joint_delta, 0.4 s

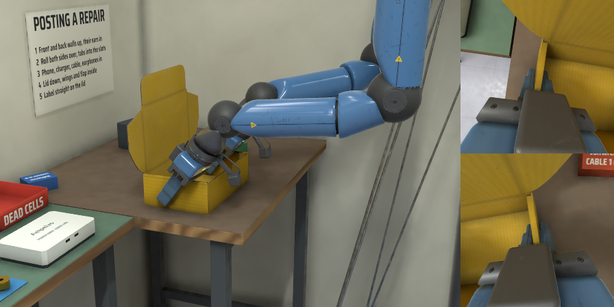R joints -42 8 76 -30 -61 52, 509 37 27, 59 -6 -80, -3 -100 5, 15. L joints 8 -7 93 5 -49 -13, 516 264 27, 60 2 -80, -4 -100 -5, 15. Torso joints 745. Base. Camera -40 1342 492, 34 -89 -29, -93 -36 0

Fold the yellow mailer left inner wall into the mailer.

R543537446514544455497 L469546447461510559497 B500500500
